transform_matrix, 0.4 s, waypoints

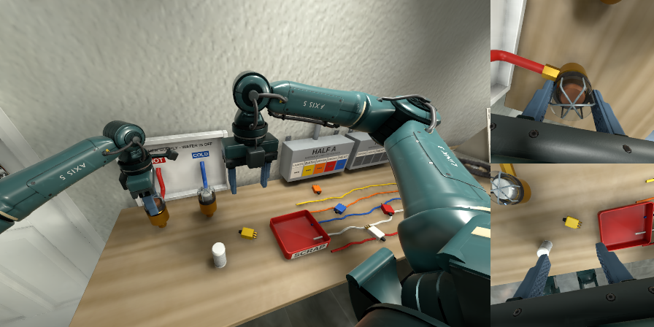R 379 -188 208, 1 0 -100, -16 -99 0, 66. L 534 42 111, 0 -1 -100, -100 3 0, 53. Base. Head -27 32. Camera 109 -40 461, 76 -38 -53, -45 -89 0
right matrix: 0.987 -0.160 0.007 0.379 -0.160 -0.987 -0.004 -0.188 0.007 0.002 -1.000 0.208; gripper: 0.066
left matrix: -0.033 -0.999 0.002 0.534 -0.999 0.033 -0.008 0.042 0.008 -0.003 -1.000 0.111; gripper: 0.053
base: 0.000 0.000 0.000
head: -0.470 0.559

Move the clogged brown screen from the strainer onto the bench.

right matrix: 0.987 -0.160 0.007 0.379 -0.160 -0.987 -0.003 -0.188 0.007 0.002 -1.000 0.208
left matrix: 0.065 -0.998 -0.001 0.534 -0.998 -0.065 -0.014 0.041 0.014 0.002 -1.000 0.114; gripper: 0.044
head: -0.468 0.559
